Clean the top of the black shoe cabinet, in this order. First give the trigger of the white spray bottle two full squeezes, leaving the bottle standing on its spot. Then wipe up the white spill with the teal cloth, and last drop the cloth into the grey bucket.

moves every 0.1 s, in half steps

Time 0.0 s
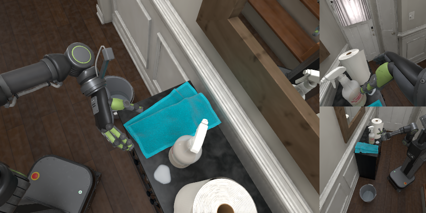C567 R495630289583552482480497402084t516498613i525600610m507602614r489602610l471598591e409589271

R497498501
R506502501500502496500
R521510502498504490500
R543520505496508482500
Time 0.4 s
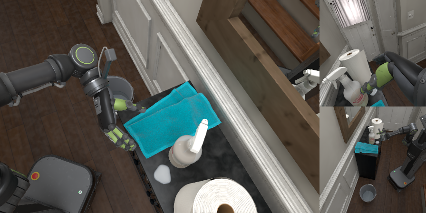C567 R497631289585549480478497402084t516498613i525600610m507602614r489602610l471598591e410590273

R560528507493510476500
R569532507493512471500
R571534506494512469500
R567530506495512470500
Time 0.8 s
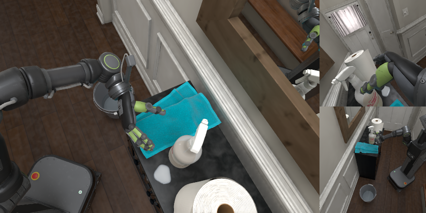C567 R509636290590534472471498404084t516498613i525600610m507602614r489602610l471598591e420596285

R558526506495510475500
R547520505495508479500
R535516503495506484500
R522510501497504489500
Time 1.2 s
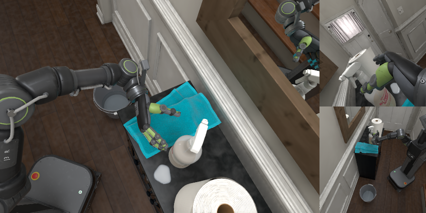C567 R521641291592519465464499407084t516498613i525600610m507602614r489602610l471598591e429604293

hold
R501498498
R496496498501500498500
hold
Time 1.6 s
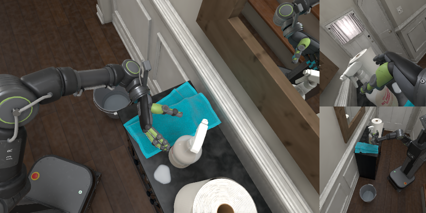C567 R521641291592517464464500407084t516498613i525600610m507602614r489602610l471598591e431606294

hold
hold
hold
R496498500
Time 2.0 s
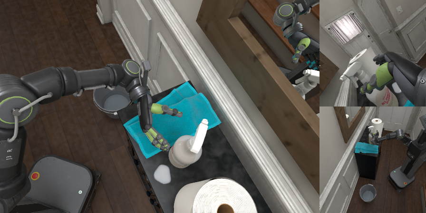C567 R521641291592517464464500407084t516498613i525600610m507602614r489602610l471598591e431606294

R496496500
hold
hold
hold
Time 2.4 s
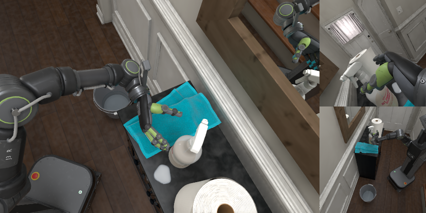C567 R521641291592517464464500407084t516498613i525600610m507602614r489602610l471598591e431605294

hold
Rr500498501
Rr499479503l500492504
Rr499453491l502468504
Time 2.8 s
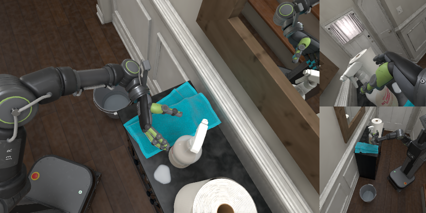C567 R521641291592517464464500407084t516498613i525600610m507602614r488590613l471593593e431605294

Ri501500500r499447467l503450488
Rr499467452l503456469
Rr500489463l501477466
Rr501500484l500495478
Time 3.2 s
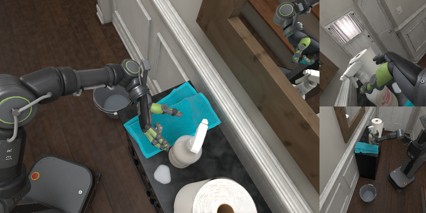C567 R521641291592517464464500407084t516498613i526600610m507602614r487546567l474544565e431605294

Rr501500495l500501491
R501500498r500500497l500500495
R514502491
R531504485
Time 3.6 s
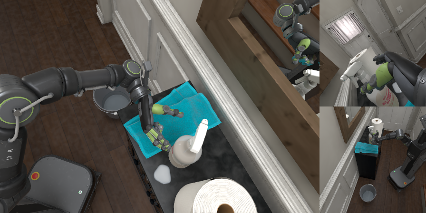C567 R523641290592517464464500407084t516498613i526600610m507602614r488546564l474544558e431606294

R544506481
R552508480
R550508479500498500500e533518502
R545508479
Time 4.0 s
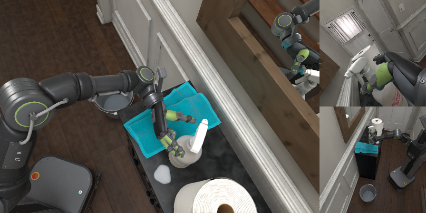C567 R532643287592517464464500407084t516498613i526600610m507602614r487546564l474544558e438608294

R536506483
R526504489
R513500493
hold
